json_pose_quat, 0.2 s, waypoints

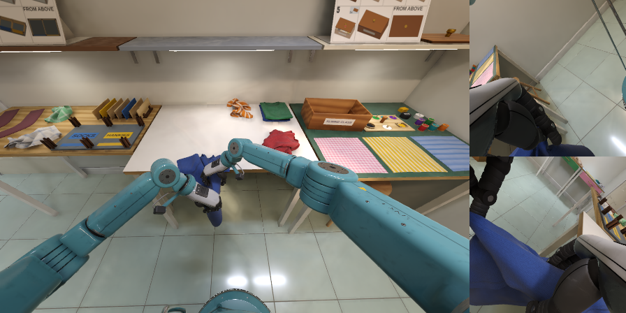R 544 76 780, 0 0 -100, 8 100 0, 44, tips 15 17 124, 21 75 126, 4 76 126. L 407 81 809, 1 0 -100, 7 100 1, 0, tips -3 -51 118, 18 -29 115, 4 -57 130. Base. Head -1 46. Camera 159 -1 1339, 70 -1 -72, -2 -100 0
{"right": {"position": [0.544, 0.076, 0.780], "rotation": [0.001, 0.038, 0.999, -0.001], "gripper": 0.044, "thumb": [0.015, 0.017, 0.124], "index": [0.021, 0.075, 0.126], "middle": [0.004, 0.076, 0.126]}, "left": {"position": [0.407, 0.081, 0.809], "rotation": [0.007, 0.035, 0.999, 0.003], "gripper": 0.000, "thumb": [-0.003, -0.051, 0.118], "index": [0.018, -0.029, 0.115], "middle": [0.004, -0.057, 0.130]}, "base": [0.000, 0.000, 0.000], "head": [-0.017, 0.800]}

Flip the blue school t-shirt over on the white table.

{"right": {"position": [0.544, 0.076, 0.781], "gripper": 0.035, "thumb": [0.015, 0.021, 0.124], "index": [0.021, 0.069, 0.126], "middle": [0.004, 0.071, 0.125]}, "left": {"position": [0.403, 0.080, 0.810], "rotation": [0.004, 0.039, 0.999, 0.002], "thumb": [0.018, -0.071, 0.110], "index": [0.018, -0.029, 0.116], "middle": [0.005, -0.036, 0.118]}}
